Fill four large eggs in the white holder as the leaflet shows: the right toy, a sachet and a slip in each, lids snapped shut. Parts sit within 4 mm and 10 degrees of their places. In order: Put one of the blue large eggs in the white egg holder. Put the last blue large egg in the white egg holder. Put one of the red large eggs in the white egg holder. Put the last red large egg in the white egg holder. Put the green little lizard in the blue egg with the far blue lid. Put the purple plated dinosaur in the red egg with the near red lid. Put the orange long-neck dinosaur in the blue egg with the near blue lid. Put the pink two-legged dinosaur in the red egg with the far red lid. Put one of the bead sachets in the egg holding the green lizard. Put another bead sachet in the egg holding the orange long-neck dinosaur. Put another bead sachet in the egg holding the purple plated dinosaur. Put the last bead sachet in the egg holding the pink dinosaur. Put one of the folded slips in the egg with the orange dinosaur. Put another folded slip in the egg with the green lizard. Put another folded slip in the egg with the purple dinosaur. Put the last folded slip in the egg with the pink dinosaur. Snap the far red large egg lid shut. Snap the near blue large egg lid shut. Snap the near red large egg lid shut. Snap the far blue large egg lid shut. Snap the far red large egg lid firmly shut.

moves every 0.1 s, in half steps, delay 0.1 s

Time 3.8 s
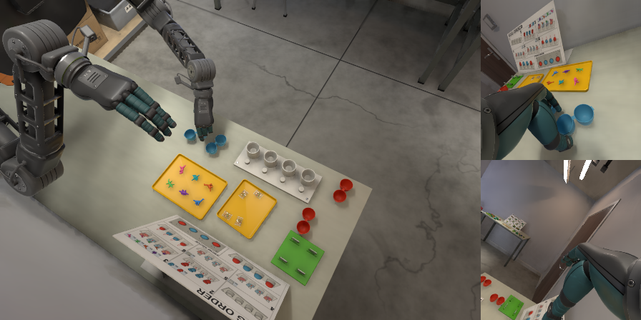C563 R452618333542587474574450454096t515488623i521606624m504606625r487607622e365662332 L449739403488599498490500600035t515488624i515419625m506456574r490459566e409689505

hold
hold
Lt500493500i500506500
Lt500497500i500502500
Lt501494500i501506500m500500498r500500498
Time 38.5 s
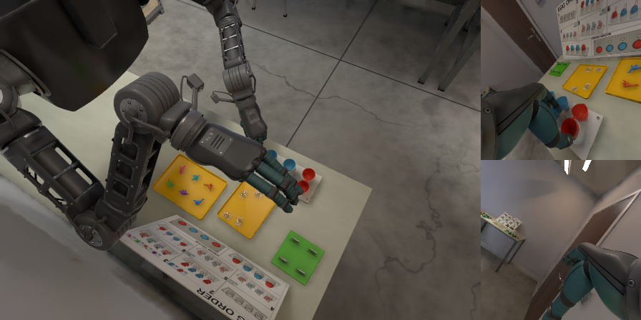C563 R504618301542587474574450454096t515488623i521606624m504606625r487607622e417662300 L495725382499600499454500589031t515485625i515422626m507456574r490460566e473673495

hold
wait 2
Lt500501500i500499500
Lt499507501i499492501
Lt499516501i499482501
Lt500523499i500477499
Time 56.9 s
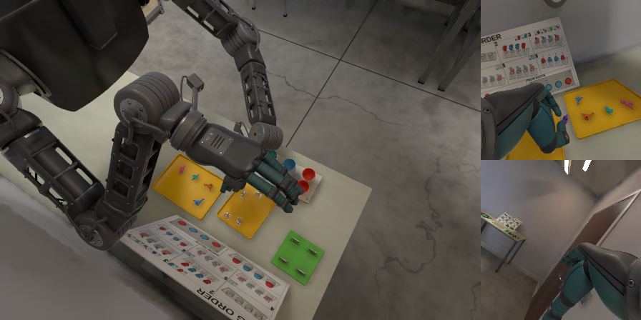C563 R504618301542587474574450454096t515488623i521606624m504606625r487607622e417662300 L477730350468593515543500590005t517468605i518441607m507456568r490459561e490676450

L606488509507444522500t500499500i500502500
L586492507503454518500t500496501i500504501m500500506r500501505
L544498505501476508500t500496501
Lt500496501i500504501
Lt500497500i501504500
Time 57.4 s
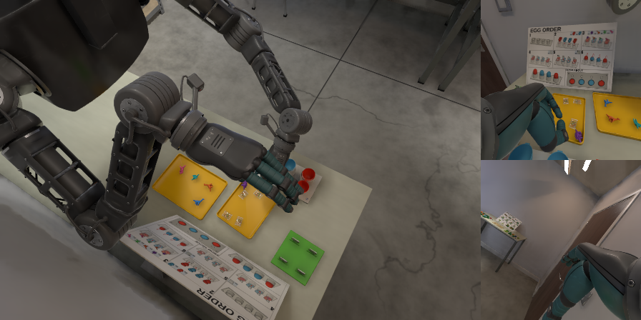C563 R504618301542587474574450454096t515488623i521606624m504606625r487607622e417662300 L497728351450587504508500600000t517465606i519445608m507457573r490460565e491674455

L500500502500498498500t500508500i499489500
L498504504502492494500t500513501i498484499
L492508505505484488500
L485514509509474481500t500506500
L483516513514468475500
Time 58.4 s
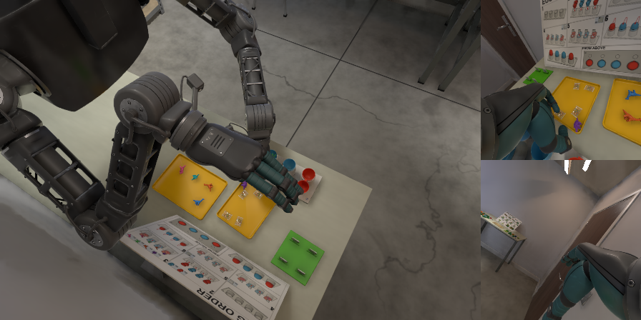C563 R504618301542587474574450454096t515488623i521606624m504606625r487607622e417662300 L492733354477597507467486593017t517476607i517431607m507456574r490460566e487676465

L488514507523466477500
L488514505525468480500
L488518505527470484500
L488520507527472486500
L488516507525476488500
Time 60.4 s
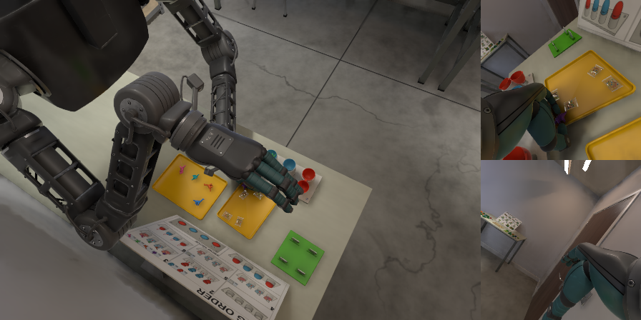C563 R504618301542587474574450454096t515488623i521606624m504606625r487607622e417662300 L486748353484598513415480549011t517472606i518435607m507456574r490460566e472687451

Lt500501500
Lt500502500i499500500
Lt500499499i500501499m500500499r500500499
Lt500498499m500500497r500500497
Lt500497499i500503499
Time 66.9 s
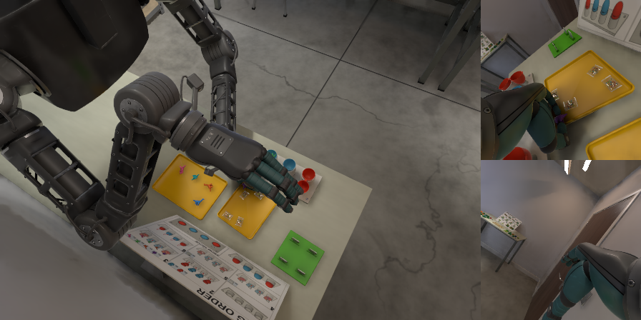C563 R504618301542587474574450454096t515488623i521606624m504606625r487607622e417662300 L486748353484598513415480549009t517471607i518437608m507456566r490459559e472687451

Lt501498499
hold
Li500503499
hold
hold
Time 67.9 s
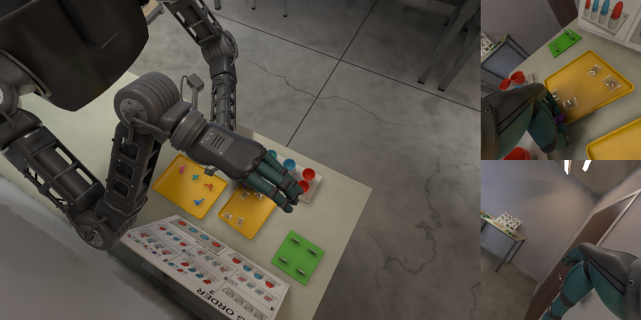C563 R504618301542587474574450454096t515488623i521606624m504606625r487607622e417662300 L486748353484598513415480549009t518471607i518437608m507456566r490459559e472687451

hold
Lt500498499
hold
hold
hold
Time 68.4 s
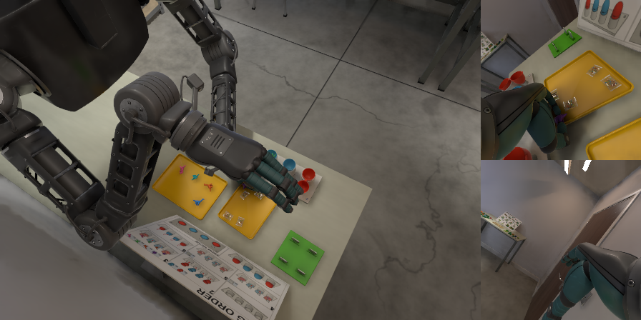C563 R504618301542587474574450454096t515488623i521606624m504606625r487607622e417662300 L486748353484598513415480549009t517471607i518437608m507456566r490459559e472687451

hold
hold
hold
hold
hold
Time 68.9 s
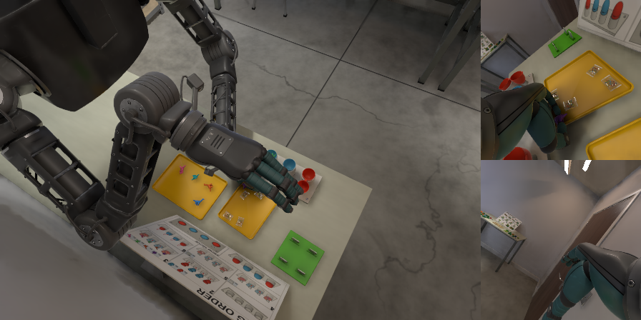C563 R504618301542587474574450454096t515488623i521606624m504606625r487607622e417662300 L486748353484598513415480549009t517471607i518437608m507456566r490459559e472687451

hold
hold
hold
hold
hold
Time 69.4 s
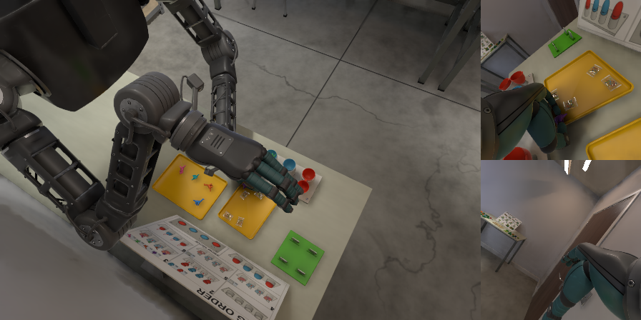C563 R504618301542587474574450454096t515488623i521606624m504606625r487607622e417662300 L486748353484598513415480549009t517471607i518437608m507456566r490459559e472687451

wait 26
L500498500
L500494500
L500488500
L500482500t500498498
L500476500
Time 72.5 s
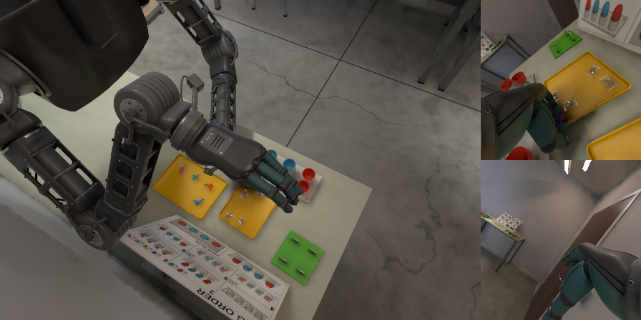C563 R504618301542587474574450454096t515488623i521606624m504606625r487607622e417662300 L486746353484598513415480549009t518470607i518437608m507456566r490459559e472687451

L500472500
L500474500
L500476500
L500486498i501503499
hold
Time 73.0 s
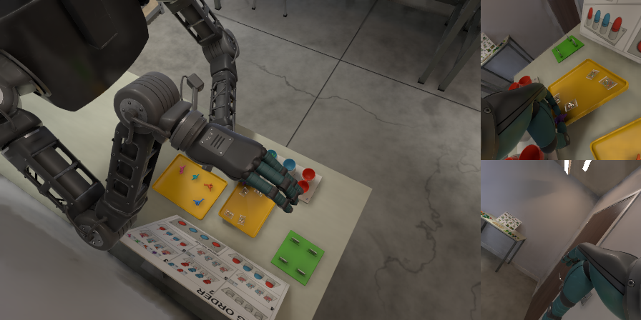C563 R504618301542587474574450454096t515488623i521606624m504606625r487607622e417662300 L486740353484598513415480549007t518469606i518439607m507456566r490459559e473687451

L500500500t500498500i500503500
Li500502500
Lt500496501i500504501m499500508r500501507
Lt500496501i500504501
Lt500496501i500504501
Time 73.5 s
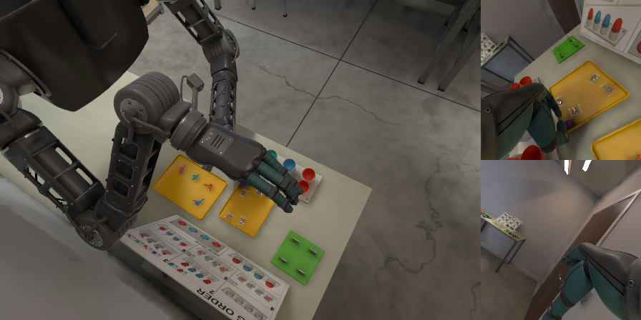C563 R504618301542587474574450454096t515488623i521606624m504606625r487607622e417662300 L486740353484598513415480549003t518467606i518442607m506457568r490459560e473687451

Lt500497500i501505500
Lt500497500m500500501
hold
Lt500496500
Lt500496500
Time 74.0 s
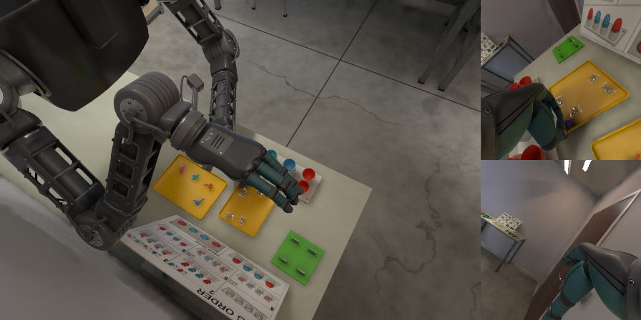C563 R504618301542587474574450454096t515488623i521606624m504606625r487607622e417662300 L486740353484598513415480549000t518462607i519448608m506457574r490460566e473687451

Lt500496500
Lt500498500i500500499
Lt500504500i499495500
Lt500511500i498488500
Lt500514499i498486499
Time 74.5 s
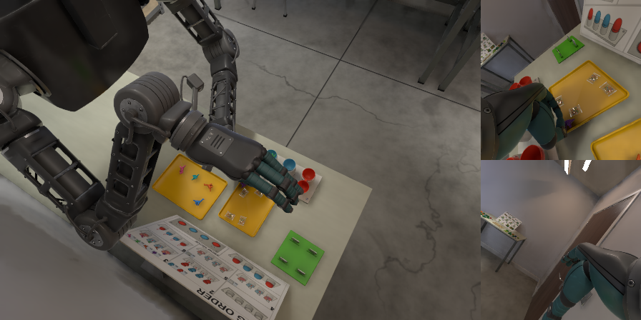C563 R504618301542587474574450454096t515488623i521606624m504606625r487607622e417662300 L486740353484598513415480549000t517460607i519446608m506457574r490460566e473687451

hold
hold
Li500499500
hold
L498506502500496498500
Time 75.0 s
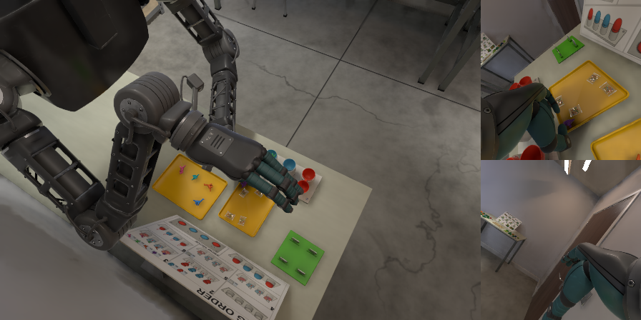C563 R504618301542587474574450454096t515488623i521606624m504606625r487607622e417662300 L486740353484598513415480549014t517474606i517432607m506457574r490460566e473687451

L496518506501490492500
L494528508501486490500
L494530506501490492500
L498528502
L500520500
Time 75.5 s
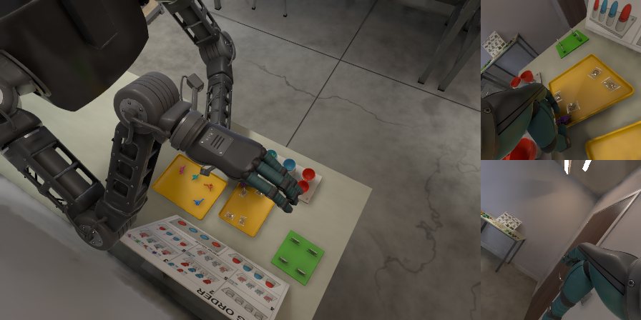C563 R504618301542587474574450454096t515488623i521606624m504606625r487607622e417662300 L485745354489599512411485542014t518474606i517432607m506457574r490460566e470688451

L502512500
L502504498
L504500496
L508498495
L510500495500498500500
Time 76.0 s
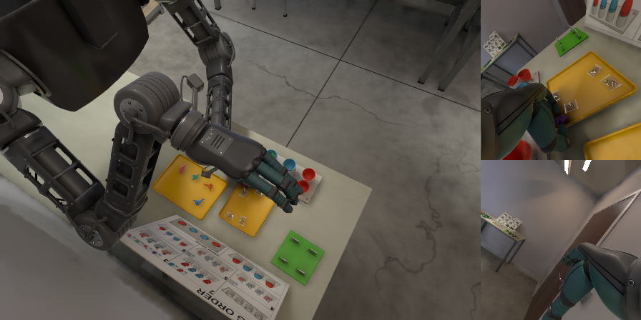C563 R504618301542587474574450454096t515488623i521606624m504606625r487607622e417662300 L486747354489599512411485542014t518474606i517432607m506457574r490460566e469688451

L510500495
L508500495
L508500495
L508500495
L506500496
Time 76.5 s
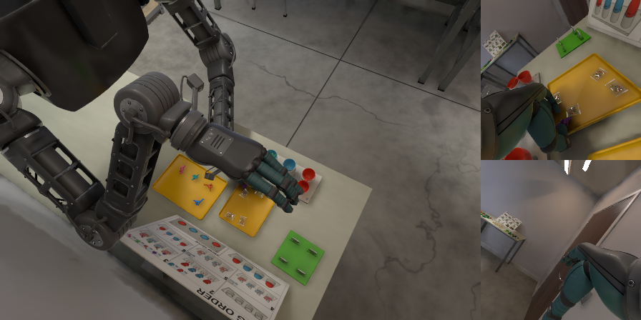C563 R504618301542587474574450454096t515488623i521606624m504606625r487607622e417662300 L488747352489599512410485541014t518474606i517432607m506457574r490460566e470688449

L504500498
L500500500
hold
hold
hold
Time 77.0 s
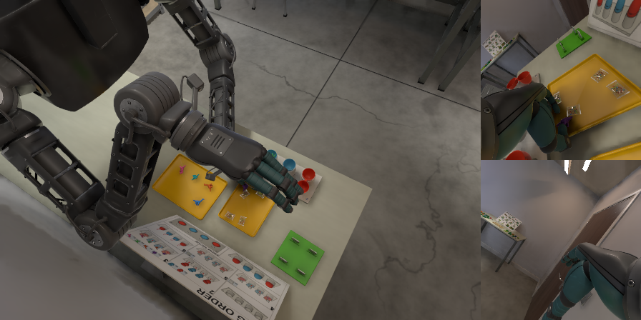C563 R504618301542587474574450454096t515488623i521606624m504606625r487607622e417662300 L489747352489599512410485541014t518474606i517432607m506457574r490460566e470688448

hold
L494500502498492502500t500499500i500501500
L490500501496482502500t500497499i500503499m500500497r500500498
L488502501496478502500t500499500i500501500m500500499r499500500e488504495
L490502499496480502500t500497499i500503499m500500498r500500498
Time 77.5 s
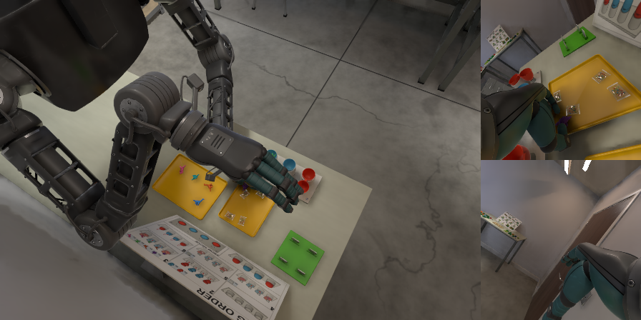C563 R504618301542587474574450454096t515488623i521606624m504606625r487607622e417662300 L488747352487599510408484536013t518473606i517433607m506457574r490460565e469689448

L496500500498488500500t500500501i500501500m500500502r500500501
L498502500t500498500i500503500m500500499r500500499
L500502498t500501501i500499501m500500502r500500502
L504502498
L506502496
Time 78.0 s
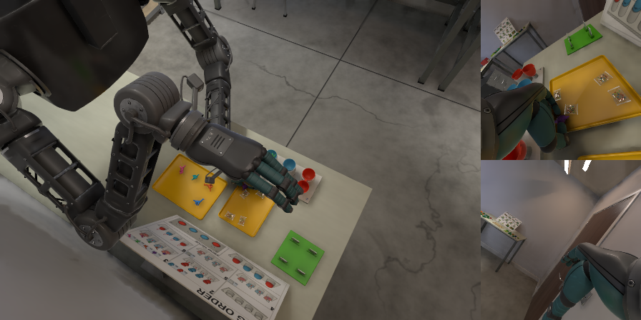C563 R504618301542587474574450454096t515488623i521606624m504606625r487607622e417662300 L487748352486599507405485527010t517471606i518436607m506457573r490460565e467689447

L504504496
L502502498t500501500
hold
Lt500495500i500505500
Lt500495500
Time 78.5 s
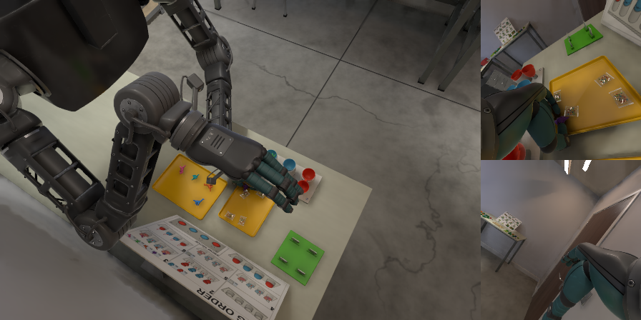C563 R504618301542587474574450454096t515488623i521606624m504606625r487607622e417662300 L488748351486599507405485528012t518472606i518434608m506457574r490460566e467689447

Li501505500
Lt500502500i500501499
Lt500500499i501503498m500500498r500500498
Lt500499499m500500497r500500497
Lt500497499i500503499m500500497
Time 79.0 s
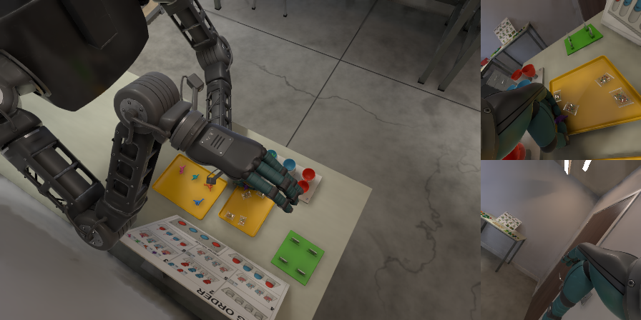C563 R504618301542587474574450454096t515488623i521606624m504606625r487607622e417662300 L488748351486599507405485528008t518470606i518438608m506457573r490460565e467689447

Lm500500497r500500497
Li500504499m500500497r500500497
Lt500497499m500500497
Lm500500497r500499498
hold
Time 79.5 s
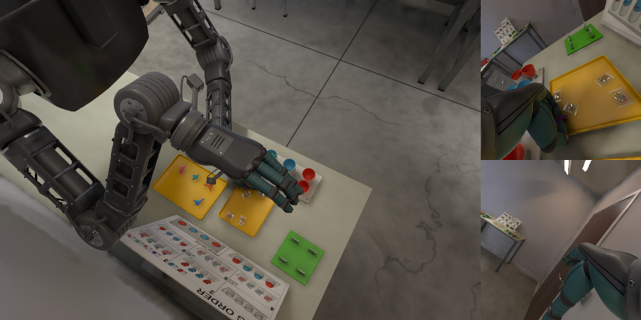C563 R504618301542587474574450454096t515488623i521606624m504606625r487607622e417662300 L488748351486599507405485528007t518469606i518438608m506457568r490460561e467689447

L500496500
L500492500
L500488500
L500482500
L500476500
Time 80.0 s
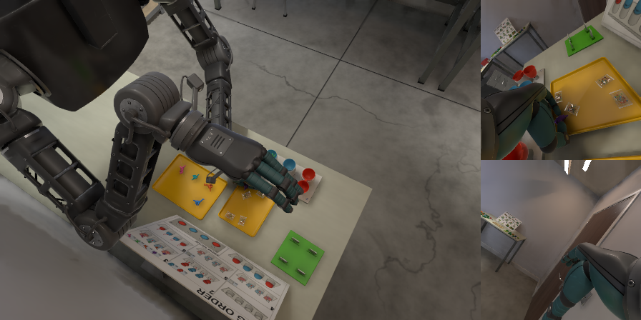C563 R504618301542587474574450454096t515488623i521606624m504606625r487607622e417662300 L488746351486599507405485528007t518469606i518438608m506457567r490459560e467689447

L500474500
L500474500
L500478500
L500486500
hold
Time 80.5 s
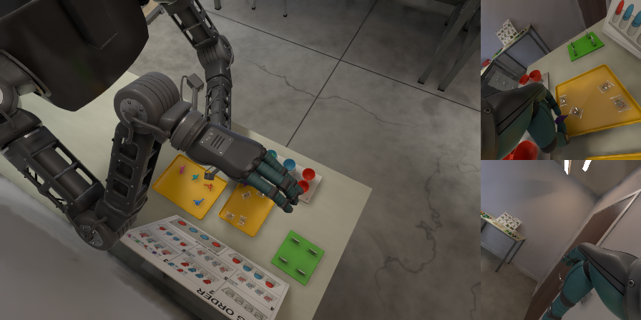C563 R504618301542587474574450454096t515488623i521606624m504606625r487607622e417662300 L488740351486599507405485528007t518469606i518438608m506457567r490459560e468689447

hold
hold
L502498500
L502496500
L504490500498500502500
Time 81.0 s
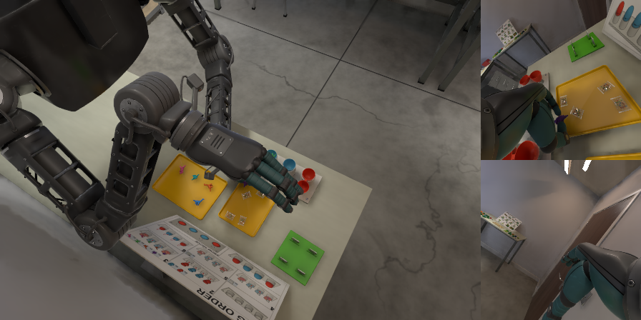C563 R504618301542587474574450454096t515488623i521606624m504606625r487607622e417662300 L488739351486599507405485527007t518469606i518438608m506457567r490459560e468689447

L506484500494502502500
L516478501490504501500
L528474504486506501500
L548472505480508503500
L564472506472512504500e533484554
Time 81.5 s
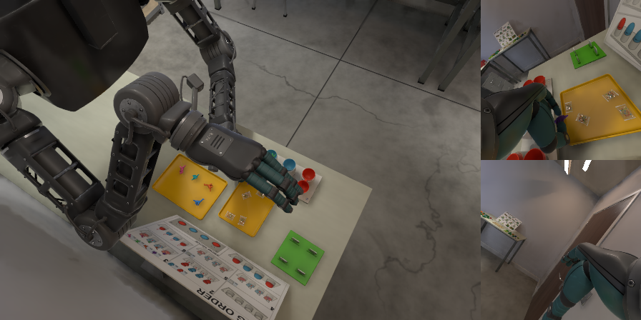C563 R504618301542587474574450454096t515488623i521606624m504606625r487607622e417662300 L492734351485599499406486532007t518469606i518438608m506457567r490459560e470688451

L576474507466514506500e536478562
L580478509463516508500
L578484509461518512500t500497499i501504498m500499499r500500499
L578488507461520514500
L578488507463518514500t500497501i500503501m500500508r500501506
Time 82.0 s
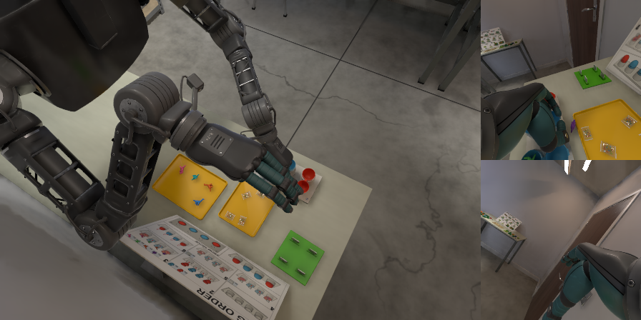C563 R504618301542587474574450454096t515488623i521606624m504606625r487607622e417662300 L512729352475593472413491549002t518466605i519442607m506456566r490459559e478682466

L554492505475510508500i500503502
Lt500497501i500503501
L498502498t500497500i501505500r500500502
L498500500t500502500i500500499
L500494498504504496500t499515500i498483500
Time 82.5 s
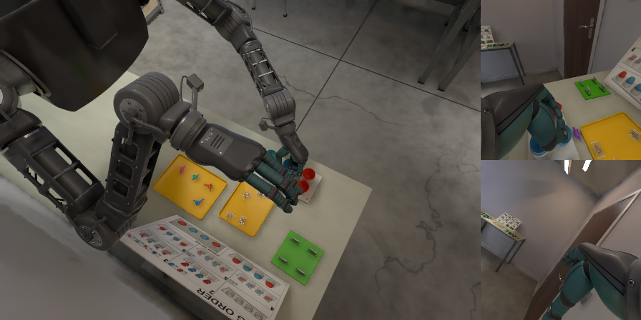C563 R504618301542587474574450454096t515488623i521606624m504606625r487607622e417662300 L520727353468586461417495555000t518462607i519447608m506457574r490460566e483678471

L497488492509508491500t498522505i496471506
L491490483513512483500t497520511i497472514
L487498477517516479500t497519513
L485504477519516479500i499492507
L485506477519516477500i500497502
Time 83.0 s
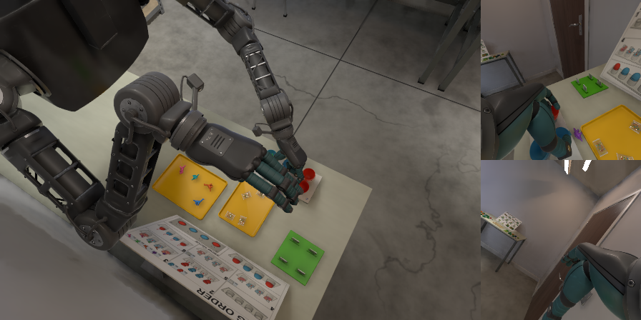C563 R504618301542587474574450454096t515488623i521606624m504606625r487607622e417662300 L518726350477594474422499563040t514490619i515414621m506457574r490460566e485678467

L485506479518516475500
L485508479516516477500
L487510481516516477500t501500500
L487512481516516475500
L489514483514514475500
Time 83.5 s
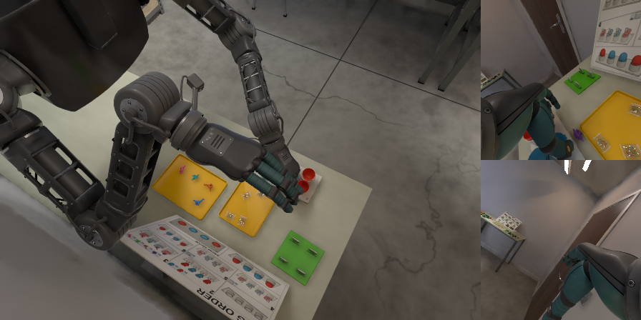C563 R504618301542587474574450454096t515488623i521606624m504606625r487607622e417662300 L516728345493599489432503573045t514494621i515412622m506457574r490460566e487678459

L487514485514514475500t499500500
L487516485512514473500
L489518485512514473500
L489524489512514475500
L491526491510512475500
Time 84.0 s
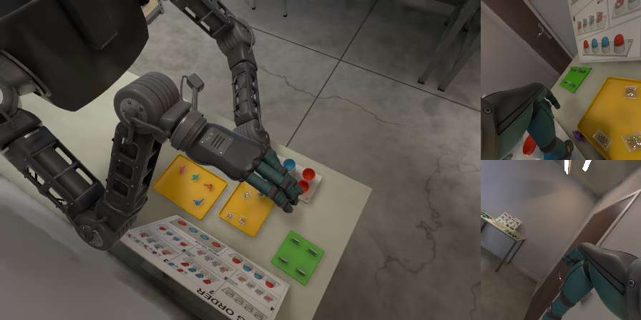C563 R504618301542587474574450454096t515488623i521606624m504606625r487607622e417662300 L513733341519598502445510583045t514494621i515412622m506457574r490460566e486679453

L492536494507510478500
L496544498505506486500
L498540500
L500530500500502498500
L500520500
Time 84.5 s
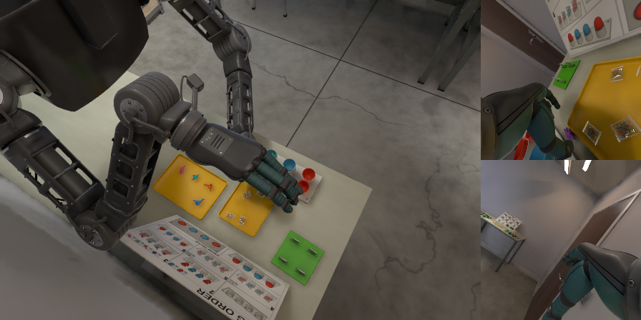C563 R504618301542587474574450454096t515488623i521606624m504606625r487607622e417662300 L512742340532594505452512587045t514494621i515412622m506457574r490460566e483681450

L500514500
L500508500
Le504496500
hold
hold
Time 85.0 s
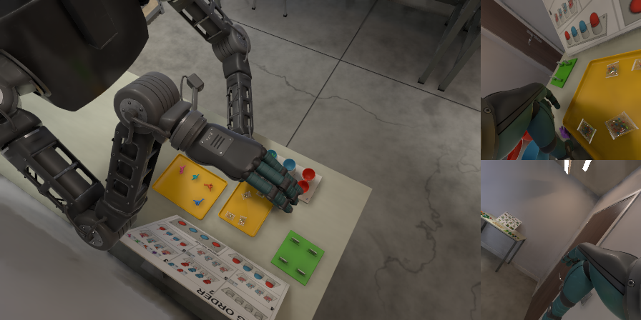C563 R504618301542587474574450454096t515488623i521606624m504606625r487607622e417662300 L512744340533594504452512587045t514494621i515412622m506457574r490460566e482681449

L502502498
L506504498
L510504497
L512502495
L514502493
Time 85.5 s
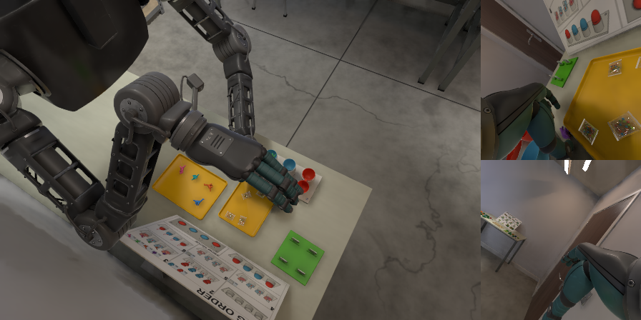C563 R504618301542587474574450454096t515488623i521606624m504606625r487607622e417662300 L514745340533594505452512587045t514494621i515412622m506457574r490460566e482681448

L517500491
L517500489t499500500
L517500487
L515500487
L513500487
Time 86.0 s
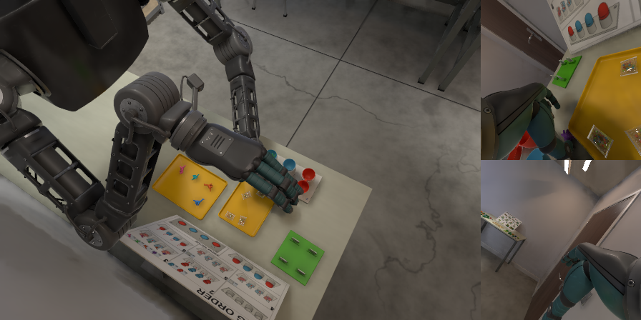C563 R504618301542587474574450454096t515488623i521606624m504606625r487607622e417662300 L518745337533594505452512587046t513495621i515412622m506457574r490460566e483680445

L511500485t501500501
L511500483
L509500483t501500500
L507502482
L507502480
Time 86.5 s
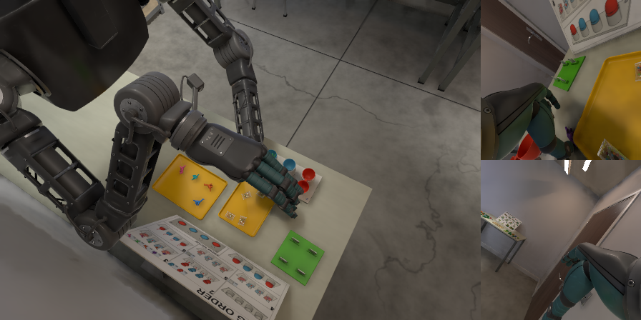C563 R504618301542587474574450454096t515488623i521606624m504606625r487607622e417662300 L521745333533594505452512587046t513495622i515412622m506457574r490460566e484679441

L507500482
L505500484t501499500
L503500488
L502500494
Lt500499499
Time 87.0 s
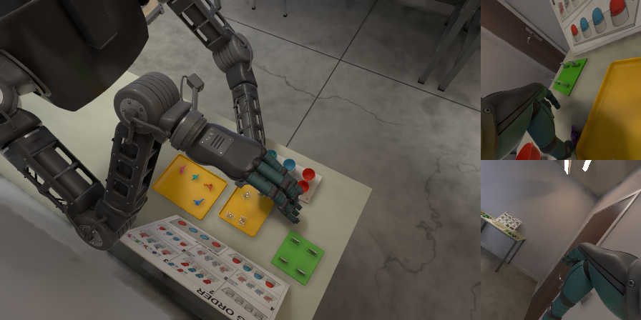C563 R504618301542587474574450454096t515488623i521606624m504606625r487607622e417662300 L522745329533594505452512587046t513495621i515412622m506457574r490460566e484678436

Lt500498499
hold
Lt501501501
L496502502t502502501
L492502503
L490502501
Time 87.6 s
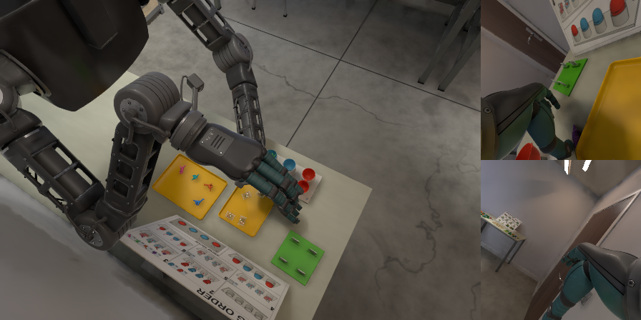C563 R504618301542587474574450454096t515488623i521606624m504606625r487607622e417662300 L522745329533594504453512587045t513494621i515412622m506457574r490460566e484678436

L488502499t501501500
L488502493
L491502491
L495502490
L497500492
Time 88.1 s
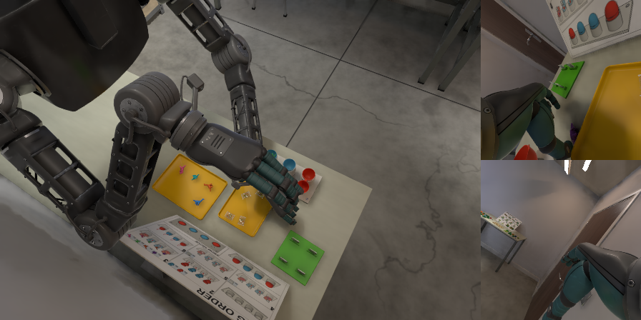C563 R504618301542587474574450454096t515488623i521606624m504606625r487607622e417662300 L520745328533594505453512587046t512495621i515412622m506457574r490460566e483679435

L496492494t503499500
L498484498498500500500
L502480500498508502500e519490513
L504484502499520508500t500498498i500504494
L506486504499532512500t501490491i501512485
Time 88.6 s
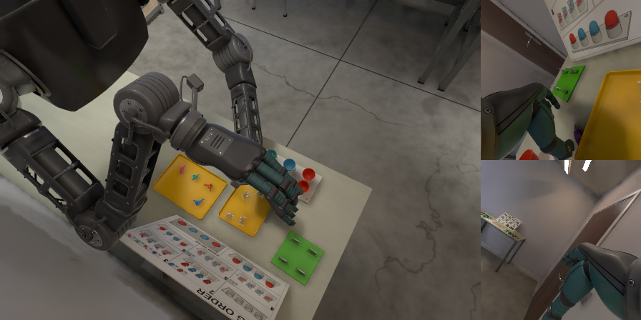C563 R504618301542587474574450454096t515488623i521606624m504606625r487607622e417662300 L519742327532595503456512589045t515494621i515412622m506457574r490460566e484678435

L504488506499542516500t501488486i501511486
L506490506501546518500t501489488i501509492
L507492508503548520500t501492493i501507498
L509494509505548520500t501494498e544452499
L511496511505548518500t500497500e529464488
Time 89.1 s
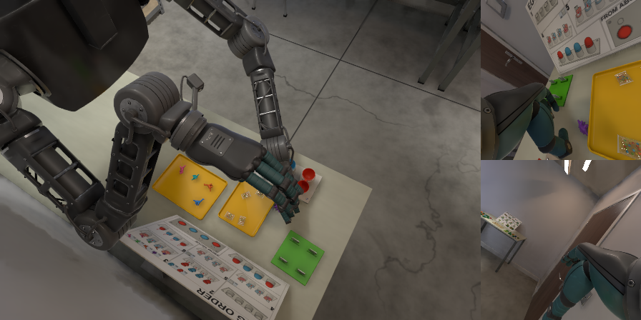C563 R504618301542587474574450454096t515488623i521606624m504606625r487607622e417662300 L520741328519598495488507599024t516480607i517427608m506457574r490460566e496669441

L509500509507548518500t500499500
L507502508507548516500t500499500
L506500506507546516500t500501500i500501500
L504502506509542515500t500498499i500504499m500500499r500500499
L502500502507534510500t500499500i499500500m500499500r500501500e494482441
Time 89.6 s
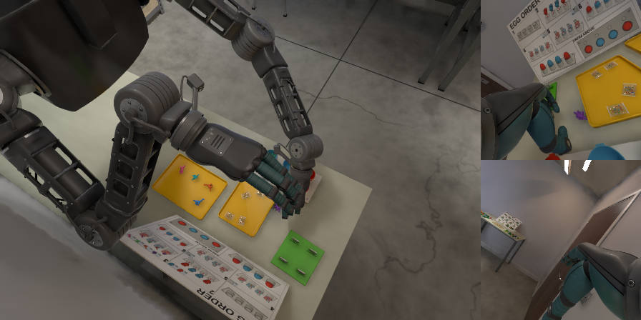C563 R504618301542587474574450454096t515488623i521606624m504606625r487607622e417662300 L522741331501600499533501594018t517477607i517431607m506457574r490460566e500662433

L502500502506524506500i500499500m500499500r500500501
L502500502504512504500m500500501r500500501
L500500502
hold
hold
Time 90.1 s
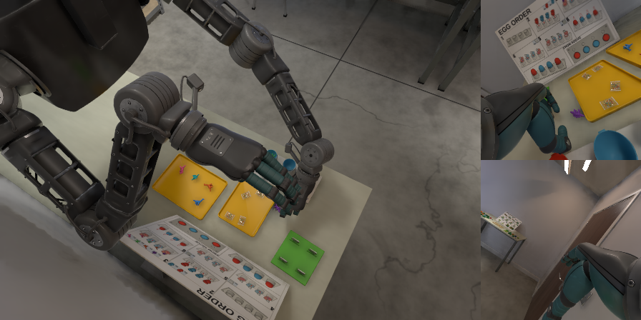C563 R504618301542587474574450454096t515488623i521606624m504606625r487607622e417662300 L522741332496600503546500589017t517476607i517431607m506456575r490460567e498659423

hold
hold
hold
L490502497502504498500t500498500i500501500m500500499r500500499
L482504495504510498500t501495499i501505499m500500498r500500498
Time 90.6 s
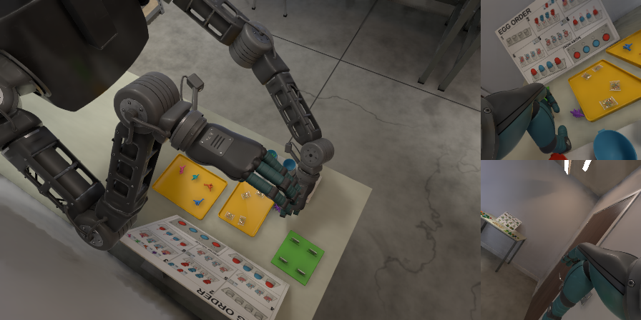C563 R504618301542587474574450454096t515488623i521606624m504606625r487607622e417662300 L522741332496600503546499589017t517476606i517431607m506456575r490460567e498659423

L476506494504514498500t500498499i500502499m500500499r500500499
L478508497506516498500t501494498i501505498m500500498r500500498
L480514497506516498500t500501501i499499501m500500501r500500501
L482514495504514500500t500502501
L490510497502508500500
